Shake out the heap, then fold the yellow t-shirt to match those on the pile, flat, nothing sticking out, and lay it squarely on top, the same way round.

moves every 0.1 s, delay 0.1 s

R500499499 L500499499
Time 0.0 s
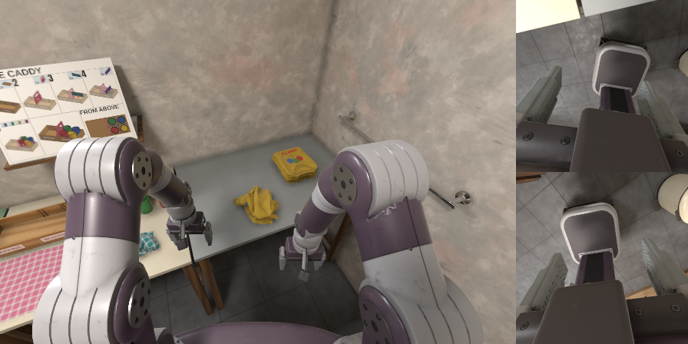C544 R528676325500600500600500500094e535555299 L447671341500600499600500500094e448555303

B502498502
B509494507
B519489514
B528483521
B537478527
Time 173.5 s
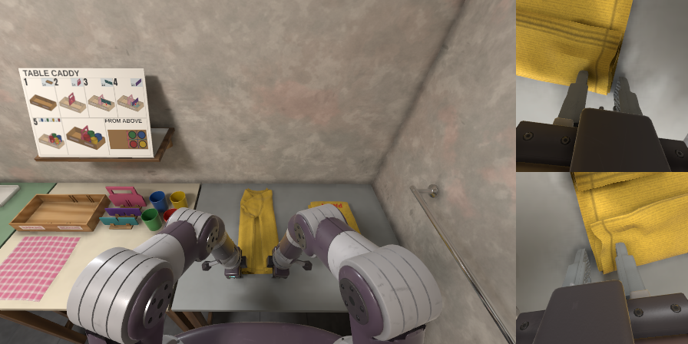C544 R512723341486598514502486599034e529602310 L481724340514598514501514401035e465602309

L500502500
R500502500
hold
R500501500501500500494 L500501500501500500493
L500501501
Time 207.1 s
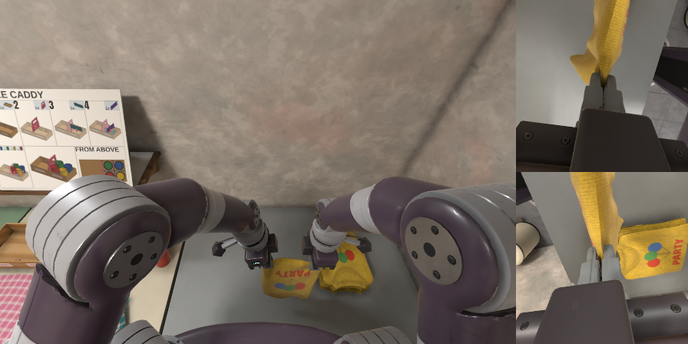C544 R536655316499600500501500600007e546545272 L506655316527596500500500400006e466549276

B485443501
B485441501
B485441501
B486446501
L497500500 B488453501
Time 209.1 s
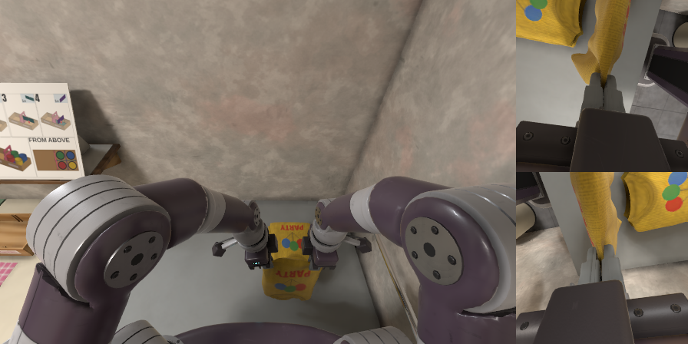C544 R535656316498600500501500600007e543545272 L505656316527596500500500400006e463549277

hold
hold
hold
hold
hold
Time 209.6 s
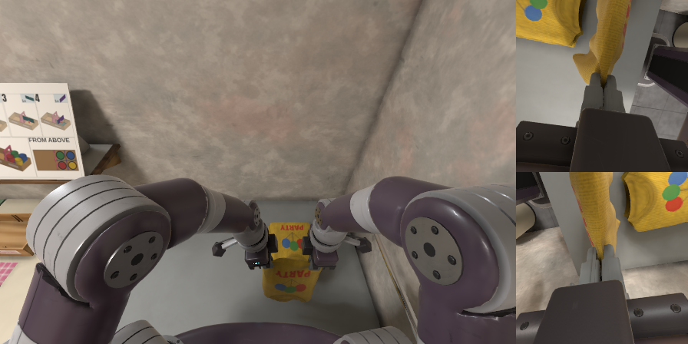C544 R535656316498600500501500600007e543545272 L505656316527596500500500400006e463549277

hold
hold
hold
hold
hold
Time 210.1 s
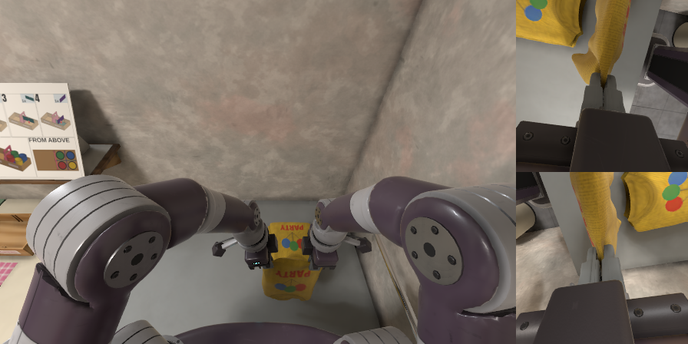C544 R535656316498600500501500600007e543545272 L505656316527596500500500400006e463549277

hold
hold
hold
hold
R500500499 L500500499
R504502497 L504502497
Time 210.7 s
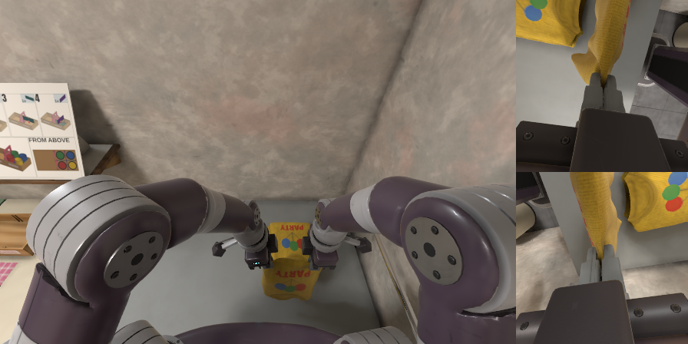C544 R535656316498600500501500600007e543545272 L505656316527596500500500400006e463549277

R508505494500500499500 L508505495500500499500
R512509492 L513509493e509501506
R515512491500500498500 L515512492500500498500e512503508
R516514493500500498500 L516514494500500498500
R515516495499500498500 L514516497500500498500
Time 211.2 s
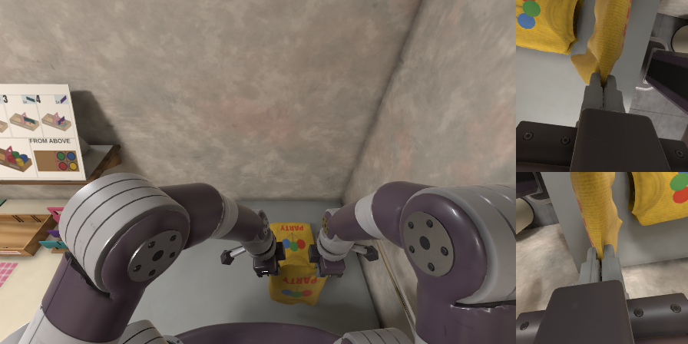C544 R540661313500600500501500600007e543546274 L510661313528596500500500400006e466551279

R514519499500500498500 L513518500500500498500
R512520502500500498500 L512520502500500498500
R508516505500500498500 L508516505500500498500
R504511510 L504511510
R501506516 L501506517
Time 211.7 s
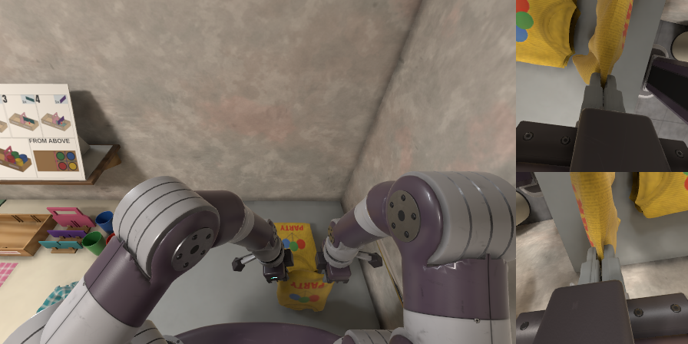C544 R547671315503600500501500600007e545551284 L517671315531595500500500400006e473559285

R500503522 L500503522
R500502525 L500502525
R500502524 L499502524
R500501523 L499501523
R500501522 L499501522
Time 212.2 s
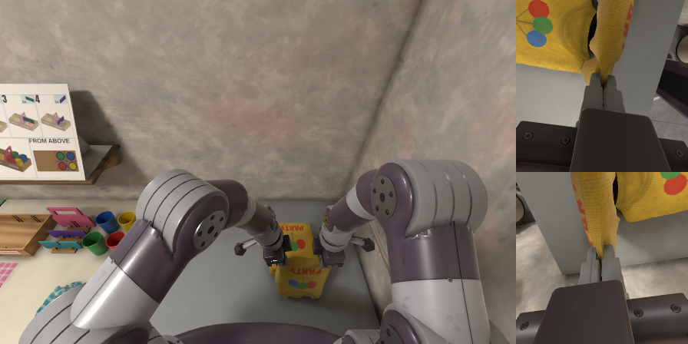C544 R547672327503600499501500600007e545555293 L517672327531595500500500400006e475562293

R500501521 L499501522
R499501521 L499501521
R499502522500500499500 L499501522500500500500
R500503522 L500503521
R500504521499500500500 L500504522
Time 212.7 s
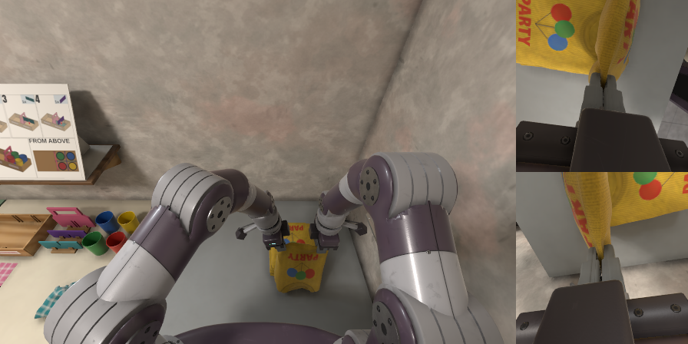C544 R547674339504600499501501600007e545559301 L517674340531595499499499400006e475567301

R500504520 L500504520499501499500
R500504516 L499503516
R500503511 L499502512500500500500
R499501505 L499501505
hold
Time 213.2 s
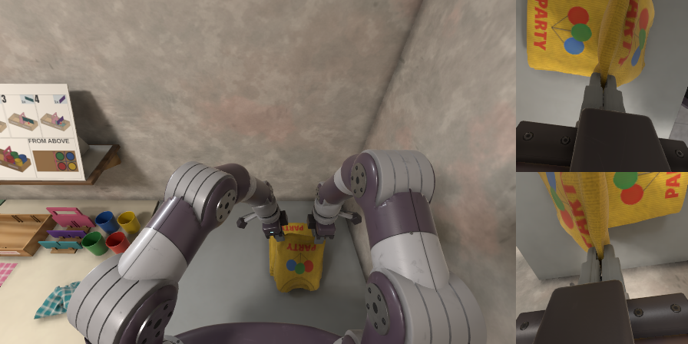C544 R547676347503600498501502600007e545563306 L517676347531595498499498400006e476571306

hold
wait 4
R499499499
hold
hold
R499501502e500506500 L499501503e499507500
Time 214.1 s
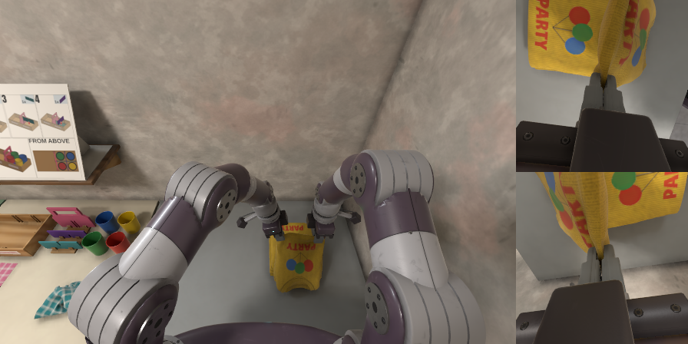C544 R547676347503600499501501600007e545563306 L517676347531595498499498400006e476571306

R499503506499500500500 L499503507e500511504
R500506511 L499506511499500500500e501511509
R500507515499500500500 L500508515
R500510516 L500510516
R500510515499500500500 L500510515500500500500
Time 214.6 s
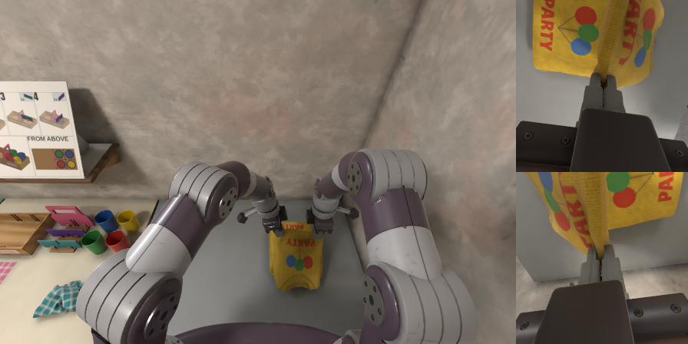C544 R547677353503600497501503600007e545567311 L517677353531595497499497400006e476575311

R500511513499500501500 L499510514500501501500
R500511512499500501500 L499511513499501501500
R500512513499500502500 L499512513499500502500
R499512513499500502500 L499513513499500502500
R499514512499500502500 L500513513499500502500
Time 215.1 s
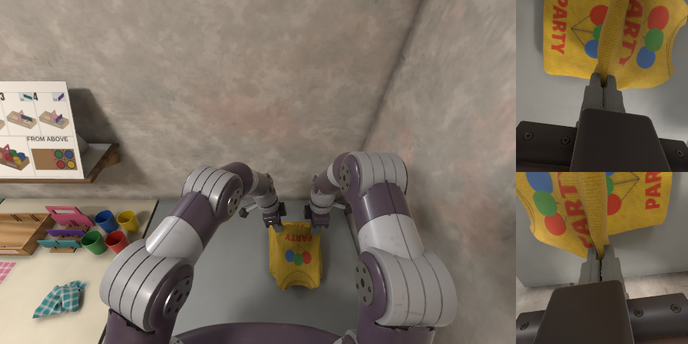C544 R547684361501600494501506600007e546575319 L517684361528596495498495400006e478584317

R500514511499500502500 L500514512499500502500
R500514511499500502500 L499514510499500502500
R500514510498500503500 L499514510498501502500
R500515509498500503500 L499515509498501503500
R499515508498500503500 L500515509499500503500
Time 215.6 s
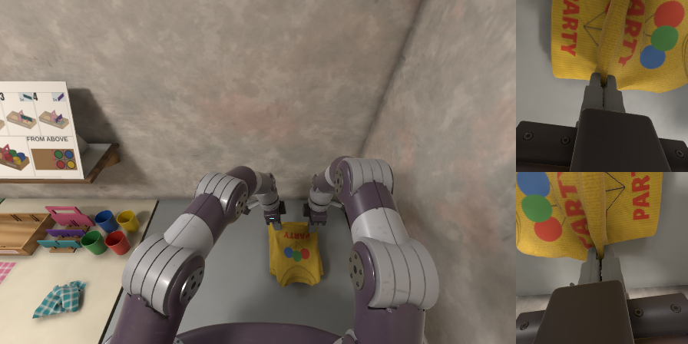C544 R547691366497600491500509600007e547583324 L517691367525597492497492400006e480592322

R499513506499500502500 L500513506499500502500
R499508504500500502500 L499509504499500502500
R500503502500500501500 L499504501
hold
hold
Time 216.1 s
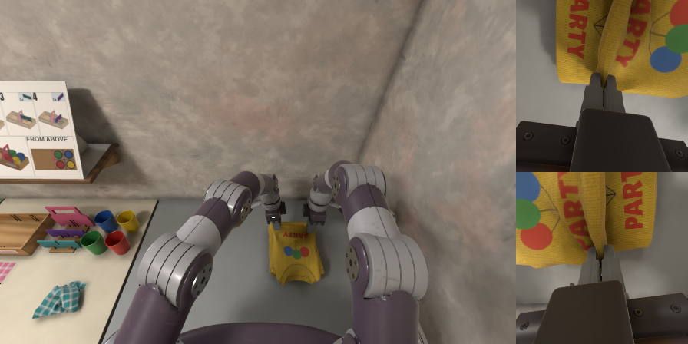C544 R547697369493599489500511599007e549590327 L517697370520597489497490401006e481600325

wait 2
R499499499
hold
L498498499
hold
L499499499
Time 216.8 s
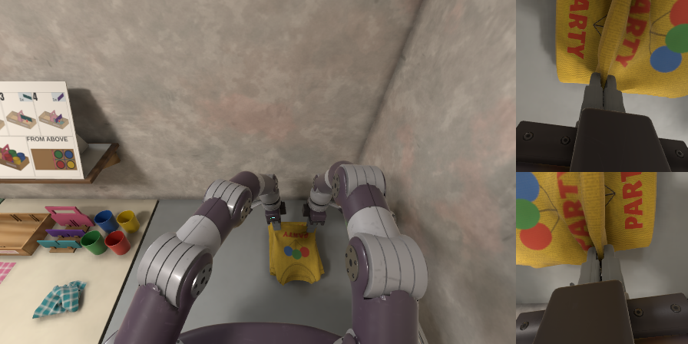C544 R547697369493599489500511599007e549590327 L517697370521597490497490401006e481600325

hold
hold
R499500501 L499500501
R500502503500500501500 L499502503500500501500
R500504506500500502500 L499504506
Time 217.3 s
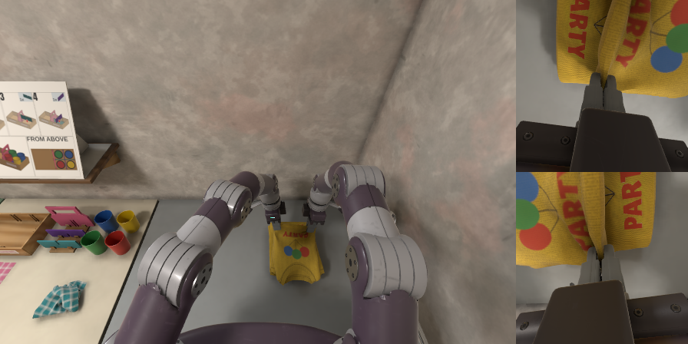C544 R547698370493599489500511599007e549591328 L517697371520597489497490401006e481601326

R500505508501501502500 L500506508500500502500
R500505509501501502500 L500506509
R499505509501500502500 L500506509501500502500
R499505509 L499505509
R499505509501500501500 L499506508501500501500
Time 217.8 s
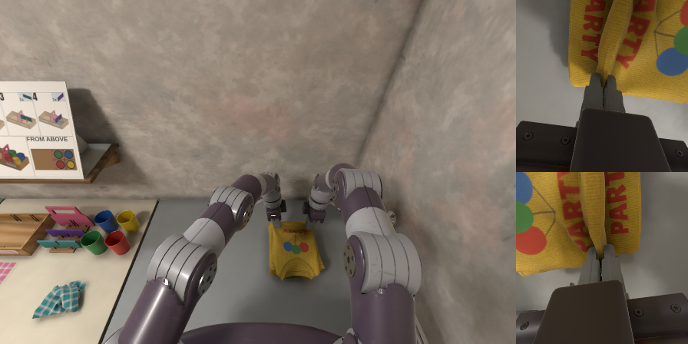C544 R547701375489599490500510600007e550597330 L517701376517598490497490401006e482609328

R500504507501500501500 L499504507502500501500
R500503505501500501500 L499503505
hold
hold
Le502497505
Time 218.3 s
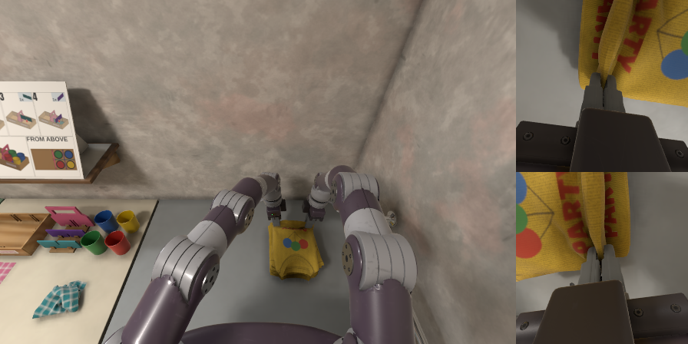C544 R547702378488599491500509600007e551599331 L517703378516598491497492400006e482612328

Re500502500 Le502497504
hold
hold
L499499499
R499499500501500500500
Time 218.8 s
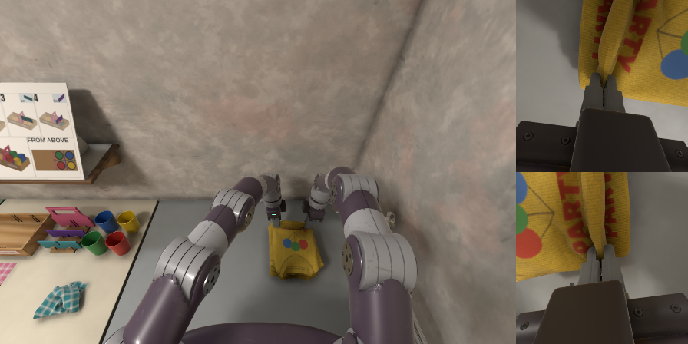C544 R547703378488599491500509600007e551600331 L517704378516598491497492400006e483612329

R499500502502501500500 L499499500501500501500
R499501504502501500500 L499500502
R499501504502500500500 L499500502502499500500
R499501504503500500506 L499500502503499500510
R499500503503500500500 L499500502503500500507
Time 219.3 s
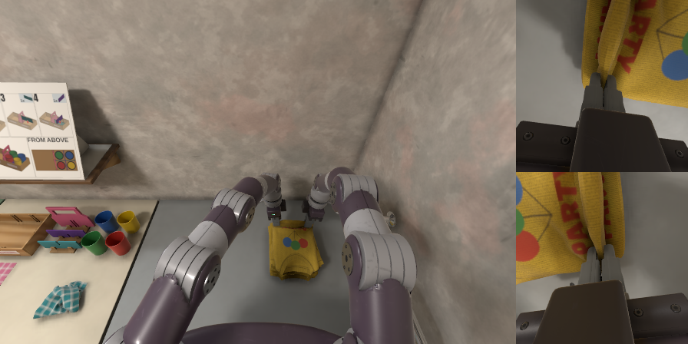C544 R547704380487599495500505600013e551601331 L517704380515599494498494400016e483611329

R499499503503500500509 L500500503502500500507
R500498503 L500499503502499500500
R500499504502501500509 L499499503503499500508
R500499504503501499500 L499498504503500500500
R499499504503500499500 L499498504503500500500
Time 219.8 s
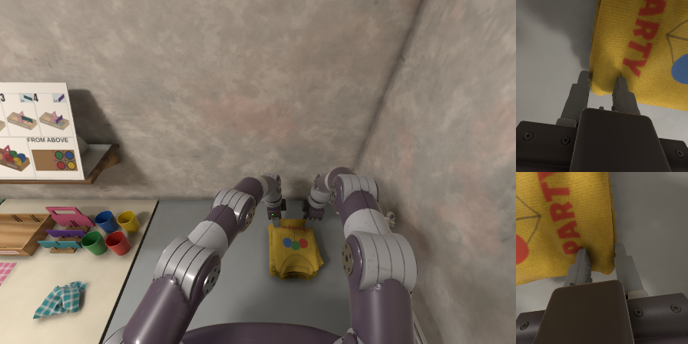C544 R547704383488599499501501600031e551601331 L517704382515599498499499400031e483611329

R499498504504500500500 L499498504503500500500
R499498504504501500500 L499498504504499499500
R499497505505501500500 L499498505505499499500
R499497506505500500500 L499498507505499500500
R500497507505500500500 L500497507505499500500
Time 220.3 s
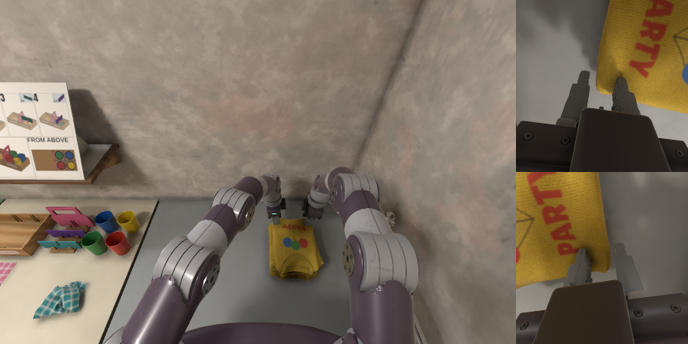C544 R547704386488599507502493600031e551600330 L517704385515599506500506400031e483610328

R500498506504501500500 L500498506505500500500
R500498504503501500500 L499498504503500500500
hold
R499499499
hold
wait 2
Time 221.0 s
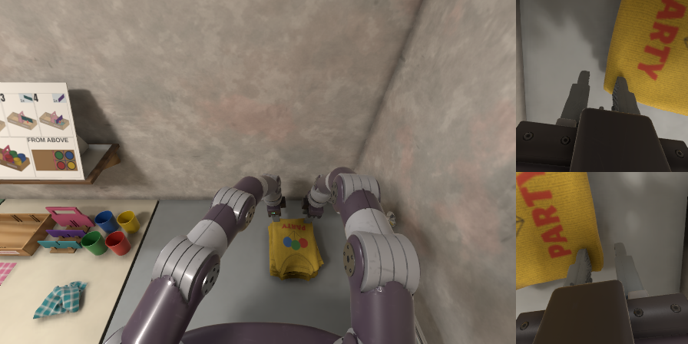C544 R547703388488599511503489599031e551599330 L517703387515598510501510400031e483610328

hold
R499492499500500499500 L499492499
R499484499500499499503 L499484499501500500504
R499476498500499498500 L498476498
R499472496499499497500 L498472496
R499472493498500496500 L495472492499500500500
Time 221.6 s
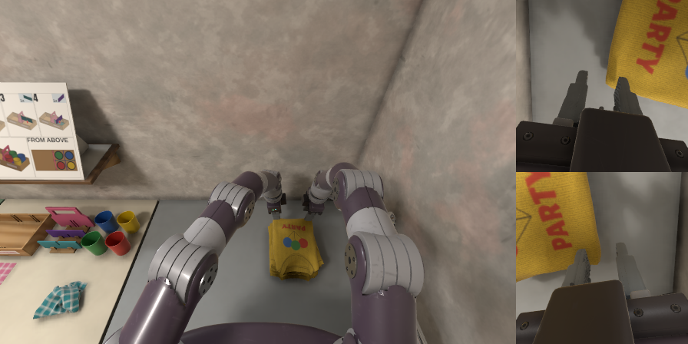C544 R547695387490599511501490599034e550593328 L517695387515598511501511401035e482602327

R499474489498500496505 L493475488498500500504
R498476483498500496500 L490476483498500501500
R497477477498500495500 L487478478498500501500
R497479472498500495500 L485480473497500501500
R497482469498500496503 L483482470497501501503
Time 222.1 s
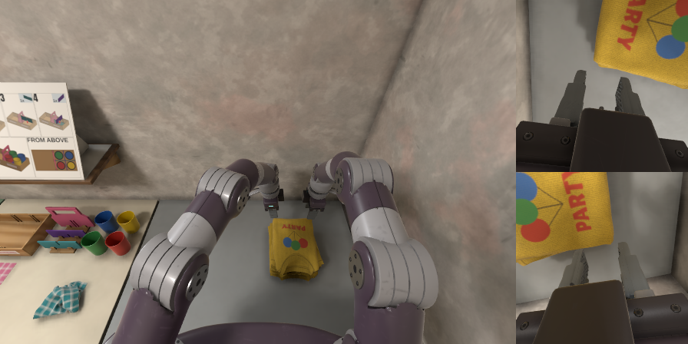C544 R547683378498600508501492600039e547579321 L512683378515599508501508400039e479586322

R497487473498500497500 L485486473
R498492478498500497500 L488491479
R499496488 L493496488
R499498496 L497499496499500500500
hold
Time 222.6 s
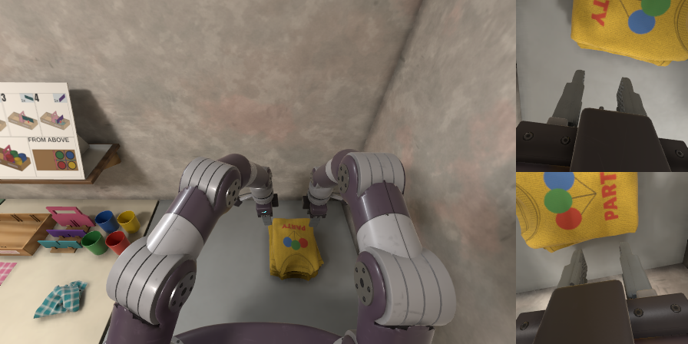C544 R546679369502600506501494600042e545573317 L507679370514599506500506400042e477578317

hold
R499501493 L502500493499500500503
R499503485499500501505 L505502486499500499505
R500506479 L508506479
R500509475499500501506 L510510475499500498503
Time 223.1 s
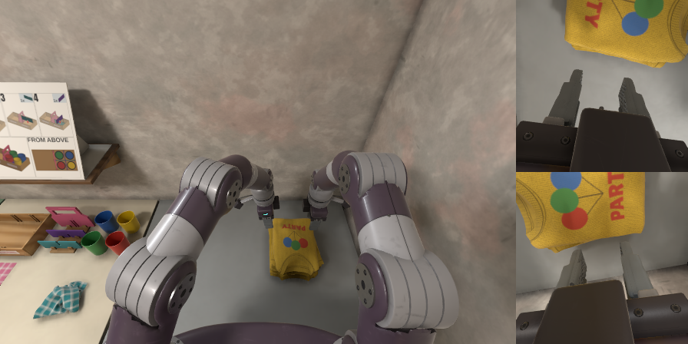C544 R546681364501600505501495600047e545572315 L509681365515599505500505400047e478577316

R500513475498500501500 L511512475498500498500
R500515477498500501503 L509514477498500498503
R500516479498500501500 L509516479498500498500
R500517481498500501503 L508517481498501498503
R500520482 L508520482498501499500
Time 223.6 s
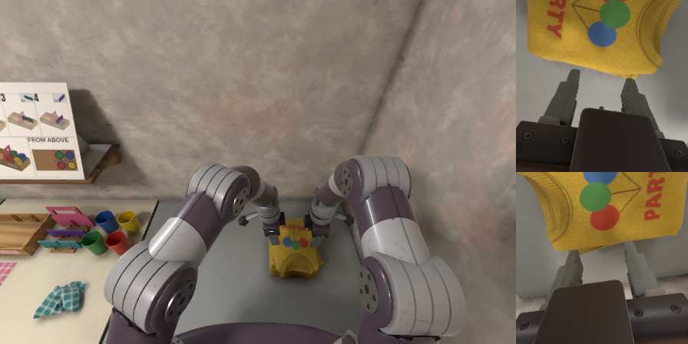C544 R546689353500600501501499600056e546573314 L514689354518598502500502400056e481579314

R500522484499500501500 L507523485
R500524489499500501500 L505524490499500499500
R499524495 L502525495
R499521498 L500521498
R499515499 L499515499500500500500
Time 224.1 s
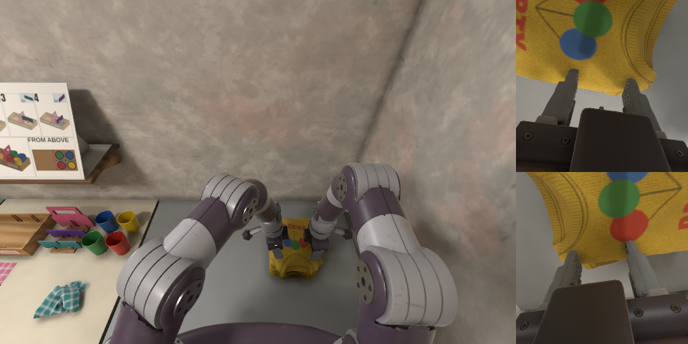C544 R546702349498600500501500600056e547582319 L516702349519598500499500400056e485588316

R499507499 L499507499
hold
hold
L499499499
hold
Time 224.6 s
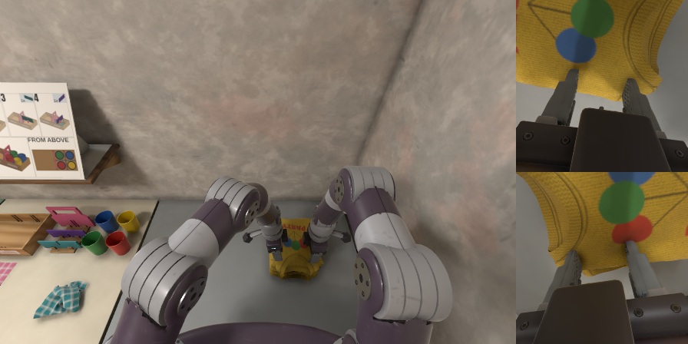C544 R546704349498600500501500600056e547583319 L516704349519598500499500400056e485589316

hold
R499500499 L499500499
L500500499
R500500499 L500501499
R500501499
L499501499
L500501499
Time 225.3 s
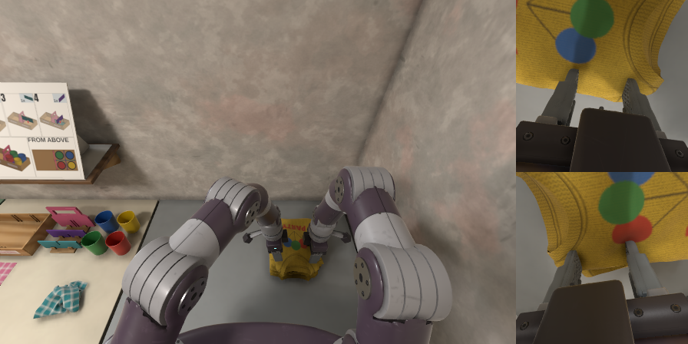C544 R547705349498600500501500600056e547584320 L517704349519598500499500400056e485590316

R499500499 L500501499
L500501499
hold
hold
hold
